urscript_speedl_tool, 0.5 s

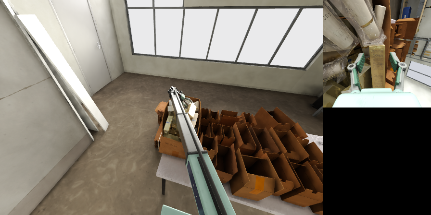R 286 751 960, 79 59 -15, 58 -80 -13, 66. Base. Camera 974, 0 64 77, 100 0 0

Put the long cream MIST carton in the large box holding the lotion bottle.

speedl(in_tool([0.000, -0.002, 0.049, 0.00, 0.00, 0.00]), a=5)
rq_move(80)
set_base([0.000, 0.000, 0.000])
